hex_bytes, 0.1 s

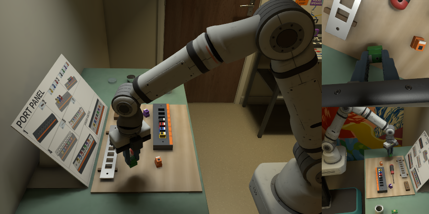R -73 582 502, 0 100 0, 83 0 56, 20. Base. Camera 674, 2 60 80, 100 -3 0

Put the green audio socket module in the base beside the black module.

84B8BE7F87F4815608FFF800800800
